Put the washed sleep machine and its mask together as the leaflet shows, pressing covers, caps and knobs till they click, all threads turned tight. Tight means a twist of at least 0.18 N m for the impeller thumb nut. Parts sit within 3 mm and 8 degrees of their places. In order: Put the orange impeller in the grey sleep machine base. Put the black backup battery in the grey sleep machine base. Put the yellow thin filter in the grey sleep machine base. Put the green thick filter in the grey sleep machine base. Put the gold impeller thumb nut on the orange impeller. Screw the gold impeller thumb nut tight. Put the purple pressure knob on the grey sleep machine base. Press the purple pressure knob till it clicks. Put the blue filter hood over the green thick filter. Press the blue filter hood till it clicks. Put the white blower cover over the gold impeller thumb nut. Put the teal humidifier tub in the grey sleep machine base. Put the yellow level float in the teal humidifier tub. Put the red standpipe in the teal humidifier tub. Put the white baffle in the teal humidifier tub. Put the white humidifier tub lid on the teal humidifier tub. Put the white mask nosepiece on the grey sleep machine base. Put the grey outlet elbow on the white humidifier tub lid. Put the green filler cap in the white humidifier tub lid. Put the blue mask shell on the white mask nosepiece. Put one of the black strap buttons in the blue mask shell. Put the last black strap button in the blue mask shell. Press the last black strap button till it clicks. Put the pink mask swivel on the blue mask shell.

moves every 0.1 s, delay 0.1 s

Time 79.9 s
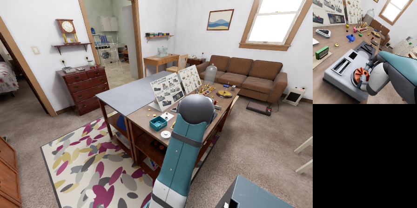C532 R575648417488598513568499574006t518531606i518560608m507545565e525549325 E451533

R491504506
hold
R491502506
hold
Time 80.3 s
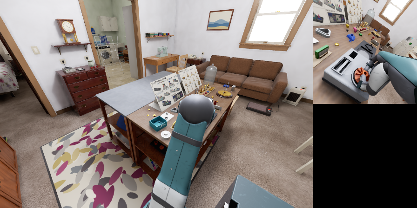C532 R575649418488598513568498574006t518531606i518560608m507545565e526550326 E451533

Ri501497498
hold
R491503506
R491505506
R491508506
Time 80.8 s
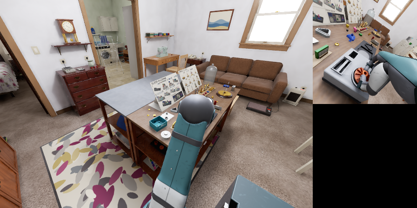C532 R575649418488598514568498574006t518531606i519560607m507545565e526550326 E451533

R491510505
R491509506
R491506506
R490503506
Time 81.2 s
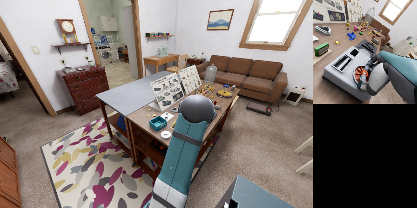C532 R575652418488598513568499574006t518531606i519560607m507545565e527551327 E451533

hold
hold
R491502505
Ri500498499
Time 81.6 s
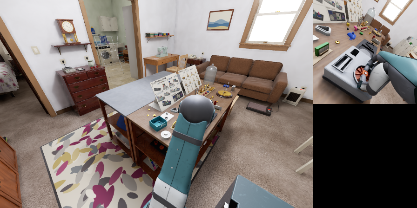C532 R575653418488598514568498574006t518531606i519560607m507545565e527551328 E451533

Rt500501500i500499500
Rt500499500i500501500
Rt500496501i500503500
Rt500496500i500504500
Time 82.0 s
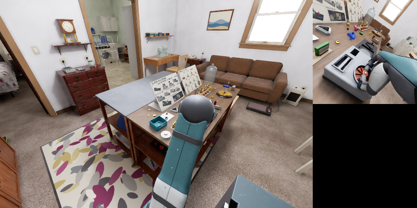C532 R575653418488598514568498574006t518531606i518561608m507545565e527551328 E451533

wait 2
Rt500498501
Rt499497501
R491501506
R491499506
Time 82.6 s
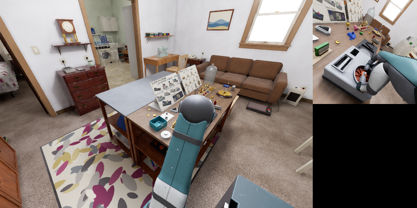C532 R575653418488598513568499574011t518528606i518565608m507545565e527551328 E451533

R491494505
R491487505t500501500i500501500m500500501
R491482506i499501500m500499505
R491481506m500499507
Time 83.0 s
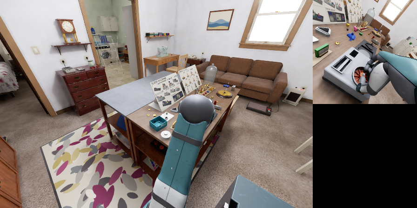C532 R575649417488598513568498574014t517526606i518565608m507545565e526550326 E451533

R490484506m500499506
R490489505m500500504
R491494506
Rm500500502
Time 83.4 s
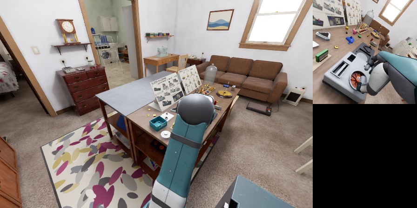C532 R575642417488598514568498574012t517528606i517566608m507543572e524548323 E451533

hold
hold
Rt500500501i500502502m500500501
Rt501494508i499509511m499501511
Rt500480517i500524517m498510532
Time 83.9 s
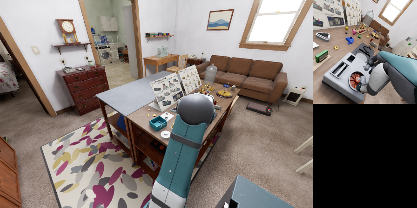C532 R576642418488598513568498574013t517527607i517567609m506543575e524548323 E451533

Rt500469516i502532513m498538546
Rt498470508i504525505m498559537
Rt499479501m500552518
Rt498490499i503507499m500525502
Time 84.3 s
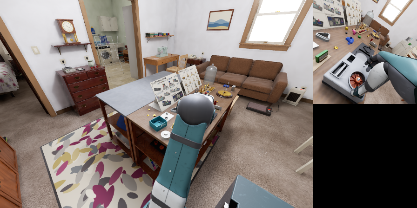C532 R576642418488598513568498574085t517495624i519601625m504588625e524548323 E451533

Rt499496499i501504499m500510499
hold
hold
R482500508500499499500t500513501i500487501m500489500
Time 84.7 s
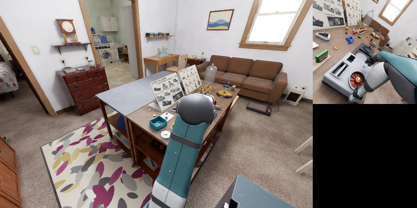C532 R576642418488598513568498574096t515488623i521605624m504606625e524548323 E451533

R472499511500496498500t500516501i500483501m500487500
R459498513500493497500t500514501i500485501m500488500
R447497515500490497500t500512500i500487500m500488500
R437495516501488497500t499513500i500487500m500488500
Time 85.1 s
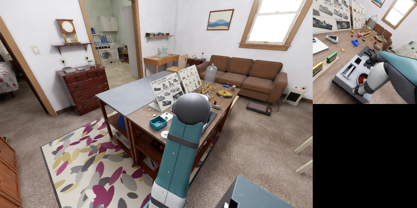C532 R566641420489598513561497579072t516504625i521588625m504593625e521547323 E451533

R431495515501487496500t500513500i500488500m500488500
R429495511501486496500t500511500i500495500m500488500
R429495508501486497500t500502500i500495500m500495500
R429494506502487497500t500502500i500497500m500495500
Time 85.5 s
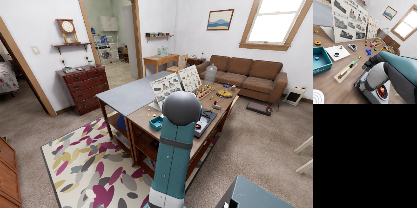C532 R542638424491599513543492590043t515518625i521576625m504577625e514544320 E451533

R428495503502486497500t500500499i500499500m500499500
R429495499502486497500t500506499i500497500m500498500
R430495496502486497500t500502500i500498500
R431494493502486497500t500506499i500495499m500498499
